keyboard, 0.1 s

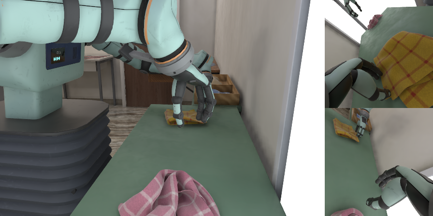R 52 154 439, -1 100 0, 80 1 60, 39, tips 13 14 105, 18 65 105, 4 65 105. L 146 282 855, 0 100 -1, -8 1 100, 35, tips 12 -16 105, 18 -64 106, 3 -64 105. Base. Camera 297, 0 29 96, 100 1 0

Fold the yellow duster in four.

L> f1 index -1 0 0
